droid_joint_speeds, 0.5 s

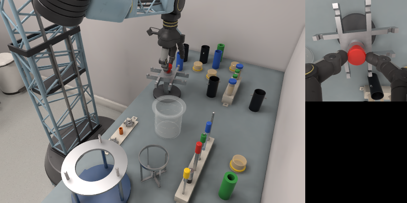R joints 41 105 63 122 63 -76 173, 499 159 176, 0 1 -100, -9 100 1, 30, tips 0 -27 175, 30 98 175, 0 27 178, -30 99 175. Torso joints 907. Base. Camera 917 -676 746, -39 65 -65, 86 51 0

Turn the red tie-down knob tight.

[-0.10, -0.17, -0.11, 0.00, 0.08, 0.18, -0.90, 0.75, 0.000, -0.014, 0.001, 0.000, 0.000, 0.000, 0.000, 0.017, 0.001, 0.000, 0.000, 0.000, 0.001, 0.000, 0.000, 0.000]
